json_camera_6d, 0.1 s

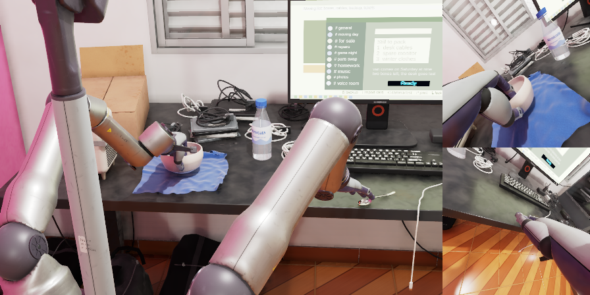R 306 182 1646, 2 92 39, 60 -33 73, 34, tips 61 114 82, 33 159 106, 5 170 111, -22 160 106. L -119 50 1907, 9 71 69, -11 70 -70, 0, tips 17 -42 135, 23 -57 137, 5 -55 136, -13 -59 133. Camera 1675, -5 -90 -43
{"right": {"position": [0.306, 0.182, 1.646], "rotation": [-0.803, -0.216, 0.556, 0.596, -0.328, 0.733], "gripper": 0.034, "thumb": [0.061, 0.114, 0.082], "index": [0.033, 0.159, 0.106], "middle": [0.005, 0.170, 0.111], "ring": [-0.022, 0.160, 0.106]}, "left": {"position": [-0.119, 0.050, 1.907], "rotation": [0.990, 0.013, -0.144, -0.112, 0.701, -0.705], "gripper": 0.000, "thumb": [0.017, -0.042, 0.135], "index": [0.023, -0.057, 0.137], "middle": [0.005, -0.055, 0.136], "ring": [-0.013, -0.059, 0.133]}}

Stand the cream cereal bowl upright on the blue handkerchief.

{"right": {"position": [0.306, 0.182, 1.646], "rotation": [-0.803, -0.216, 0.556, 0.596, -0.328, 0.733], "gripper": 0.034, "thumb": [0.061, 0.114, 0.082], "index": [0.034, 0.159, 0.106], "middle": [0.005, 0.170, 0.111], "ring": [-0.023, 0.160, 0.106]}, "left": {"position": [-0.118, 0.056, 1.911], "rotation": [0.990, 0.013, -0.143, -0.111, 0.704, -0.702], "gripper": 0.000, "thumb": [0.018, -0.066, 0.125], "index": [0.022, -0.042, 0.130], "middle": [0.005, -0.050, 0.133], "ring": [-0.013, -0.055, 0.131]}}
